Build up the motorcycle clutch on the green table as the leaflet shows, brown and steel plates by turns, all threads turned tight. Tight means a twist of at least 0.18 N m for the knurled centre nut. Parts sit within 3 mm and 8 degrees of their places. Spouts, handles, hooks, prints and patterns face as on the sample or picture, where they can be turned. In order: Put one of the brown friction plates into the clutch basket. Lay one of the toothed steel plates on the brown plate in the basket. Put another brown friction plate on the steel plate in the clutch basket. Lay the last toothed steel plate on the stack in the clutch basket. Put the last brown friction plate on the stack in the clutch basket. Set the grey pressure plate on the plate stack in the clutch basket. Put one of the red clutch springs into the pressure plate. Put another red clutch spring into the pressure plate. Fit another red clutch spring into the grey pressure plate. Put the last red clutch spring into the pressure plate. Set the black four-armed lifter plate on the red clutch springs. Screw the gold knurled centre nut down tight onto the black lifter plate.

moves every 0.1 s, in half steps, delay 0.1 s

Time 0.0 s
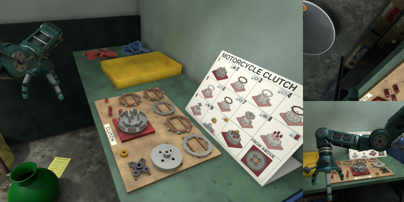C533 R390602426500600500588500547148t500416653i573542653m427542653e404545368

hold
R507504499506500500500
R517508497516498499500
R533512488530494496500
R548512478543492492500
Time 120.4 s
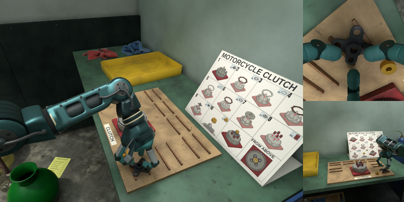C533 R491620351500600500424500566033t500471639i520511636m480511636e425561323

hold
Rt500504499
Rm498501501
hold
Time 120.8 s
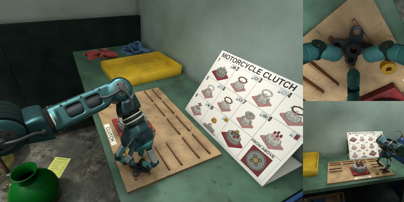C533 R491620351500600500424500566032t500476637i521512637m479512636e425561323

R500506500
R500516500
R500524500
R500526500
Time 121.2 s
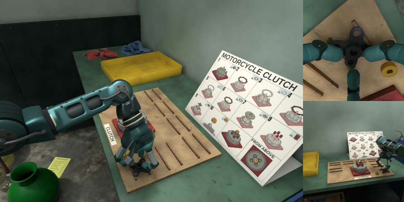C533 R491623351500600500424500566032t500476637i521512637m479512637e425561323

R500524500
R500520500
R500512500
hold
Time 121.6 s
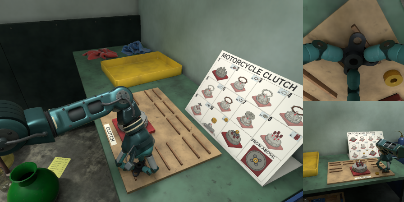C533 R491627351500600500424500565032t500476636i521512637m479512637e425561323

R499502502
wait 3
Rt500506500i495497500m505497500
Rt500510500i491495500m509495500
Rt500501499i498499498m502499498
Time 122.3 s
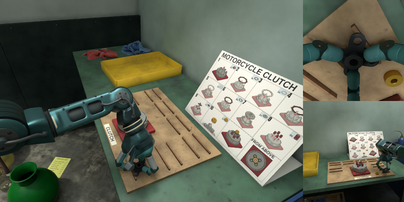C533 R491627351500600500424500566026t500479636i519511637m481511637e425561323

Rt500502498i496498497m504498497
Rt500503497i495497496m504497496
R500500500i495497497
R500494500t500504499i495497498m505497498
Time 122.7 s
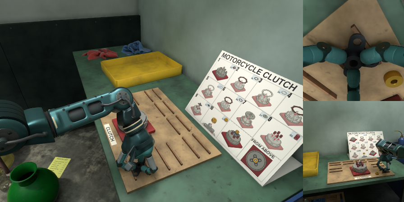C533 R491628351500600500424500566019t500482635i516509635m485509635e425561323

R500482500
R499464504
R497444516500498500500t500504498i495497497m504497497
R494428534
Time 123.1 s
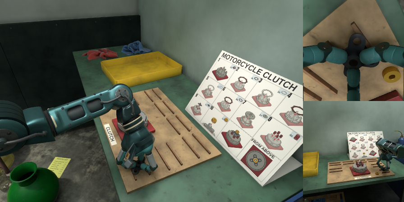C533 R491622351500600500424500565019t500482636i516509636m485508635e425561323

R492418549498498499500
R489422565499496502500
R485438577499496502500
R485456590
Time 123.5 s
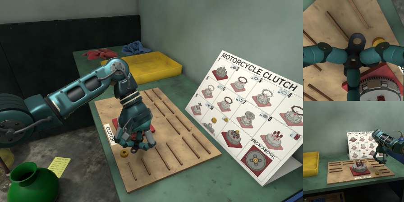C533 R489606363500600500423500564019t500482636i516509636m485508635e428558331

R482472596500498500500
R481484600502496501500
R480494602
R481498598500498500500
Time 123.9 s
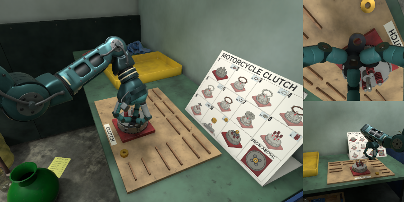C533 R485601383500600500422500562019t500482636i516509636m485508635e431550345

R482498590500498500500
R486504570
R493512544
R497514519
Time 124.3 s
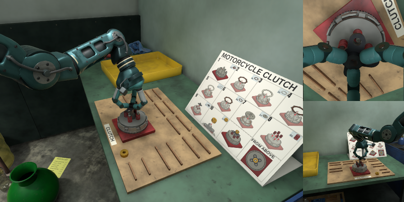C533 R482602401500600499421500561019t500482636i516509636m485508635e433540357

hold
Rt500503498i497497498m503498498
Rt500502498i498498498m502498498
Ri498498498m502498498
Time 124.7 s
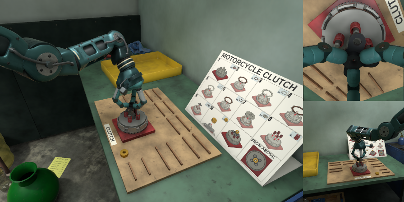C533 R481603402500600500421500561019t500482636i516509636m485508635e433539357

R500504500i497497498m502498498
R500512500t500502499i497497499m502498498
R500520500501502498500
R500522500
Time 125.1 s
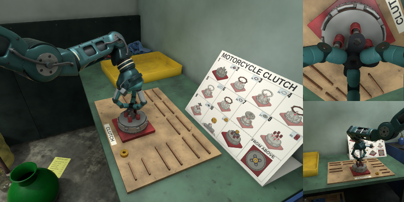C533 R481605402500600500421500561019t500482635i516509636m485509635e433539357

R500522500500500500500
R500518500i497497498m502498499
R500514500t500503499i497497498m503498499
Ri496497497m503497498
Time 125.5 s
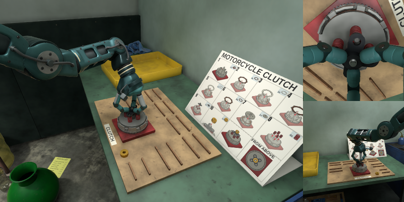C533 R482610402500600500421500562020t500481636i516509636m485509635e433538358

Rt500504498i496496497m504497497
Ri495496496m504496496
Ri496496497m504496497
Rt500502499i498498499m502498499
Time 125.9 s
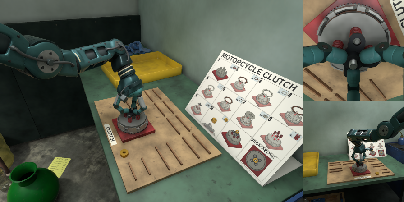C533 R482610402500600500421500562019t500482636i516509636m485508635e433538358

R500498500t500499500i500500501m500500501
Ri501501500m499501500
R500496500t500498500i501501500m498501500
R498490499t500498499i502501499m498501499
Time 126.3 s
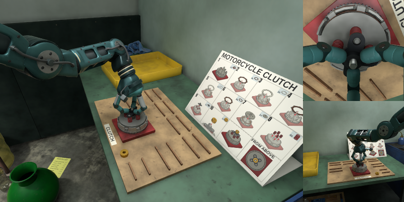C533 R482610402500600500421500562022t500480636i517510637m484509636e433538358

R500476497t500497500i502501500m498501500
R499468486500494500500t500494500i505503500m494503500
R496464468500484500500i505503500m495503501
R494474447500474500500m496503501
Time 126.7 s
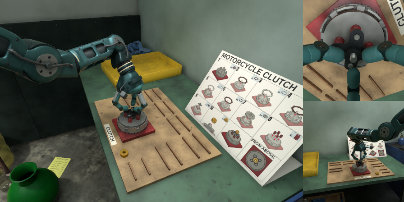C533 R481605400500600500419500559031t500475636i520512636m480511635e431544353

R491486434500468500500
R490498427500464500500
R491504428500462500500
R491512431500462500500
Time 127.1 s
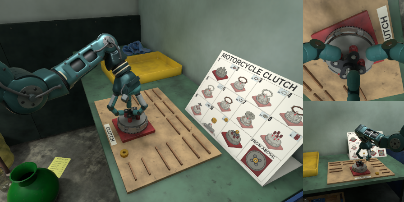C533 R480602386500600501408500538036t500473636i523513636m478513636e424556338

R491524434499462502500
R493536441499462502500
R495546451500462500500
R494556458501464498500
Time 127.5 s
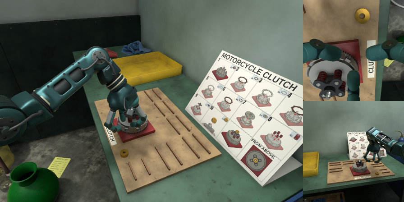C533 R478608373500600500401500511036t500473636i523513636m477513636e417563324

R495562463500464500500
R496558475500472500500
R498546487501486498500
R500530494
